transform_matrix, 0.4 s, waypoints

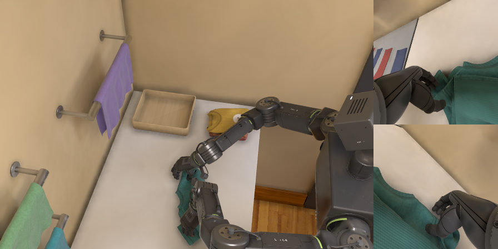R 580 -158 814, 2 -1 -100, 100 0 2, 30, tips 13 18 104, 18 60 105, 3 61 105, -10 61 102, -24 63 92. L 499 40 838, -26 -24 -94, -70 -63 35, 32, tips 12 -17 104, 18 -62 106, 3 -62 105, -11 -62 102, -23 -64 92. Base. Camera 395 707 2121, 13 -65 -75, -98 -19 0
right matrix: 0.004 1.000 0.015 0.580 1.000 -0.004 -0.005 -0.158 -0.005 0.015 -1.000 0.814; gripper: 0.030; thumb: 0.013 0.018 0.104; index: 0.018 0.060 0.105; middle: 0.003 0.061 0.105; ring: -0.010 0.061 0.102; little: -0.024 0.063 0.092
left matrix: 0.671 -0.696 -0.257 0.499 -0.742 -0.627 -0.237 0.040 0.004 0.350 -0.937 0.838; gripper: 0.032; thumb: 0.012 -0.017 0.104; index: 0.018 -0.062 0.106; middle: 0.003 -0.062 0.105; ring: -0.011 -0.062 0.102; little: -0.023 -0.064 0.092
base: 0.000 0.000 0.000

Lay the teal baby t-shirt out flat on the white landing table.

right matrix: -0.002 1.000 0.025 0.580 1.000 0.002 0.004 -0.158 0.004 0.025 -1.000 0.812; index: 0.018 0.061 0.105; middle: 0.003 0.060 0.105; little: -0.023 0.063 0.092
left matrix: 0.671 -0.696 -0.256 0.495 -0.742 -0.629 -0.234 0.037 0.002 0.347 -0.938 0.836; index: 0.018 -0.062 0.105; middle: 0.003 -0.062 0.106
base: 0.000 0.000 -0.001
